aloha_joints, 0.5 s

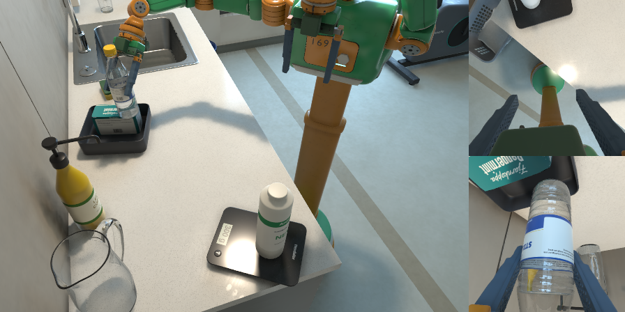R joints 80 95 -81 65 122 -53 -44, 400 -516 208, 71 5 -70, -5 100 2, 58. L joints 148 -7 -125 57 -22 97 -130, 331 -14 365, 0 0 -100, 0 -100 0, 80. Torso joints 924. Camera 966 126 762, -62 -31 -72, -44 90 0
[2.590, -0.127, -2.174, 1.000, -0.383, 1.698, -2.273, 1.00, 1.389, 1.662, -1.418, 1.130, 2.124, -0.926, -0.763, 0.73, 0.924]

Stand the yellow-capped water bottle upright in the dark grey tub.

[2.595, -0.123, -2.173, 1.010, -0.381, 1.697, -2.270, 1.00, 1.159, 1.468, -1.514, 0.946, 2.340, -0.616, -0.833, 0.69, 0.924]
